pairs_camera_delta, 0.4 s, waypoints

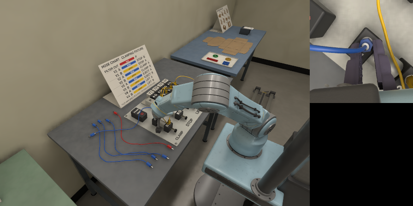R 8 76 961, -12 31 94, 97 -17 17, 14. Base. Camera 747, -1 -76 -64

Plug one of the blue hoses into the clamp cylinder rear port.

position x=-2 y=+1 z=+0 rotation rx=-0.8 ry=+0.1 rz=+0.0 grip=+11 | base forward=+0 left=+0 turn_left=+0.0
